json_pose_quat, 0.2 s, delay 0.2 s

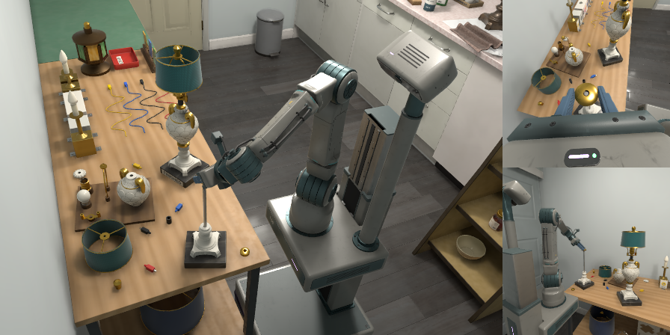R 428 -13 356, 25 -68 -69, -94 -35 0, 43. Base. Camera 659 859 1204, -29 -68 -67, -94 35 5
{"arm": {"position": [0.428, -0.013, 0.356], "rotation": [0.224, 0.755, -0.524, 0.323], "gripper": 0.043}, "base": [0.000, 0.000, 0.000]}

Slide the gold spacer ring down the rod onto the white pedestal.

{"arm": {"position": [0.428, -0.013, 0.303], "gripper": 0.034}}
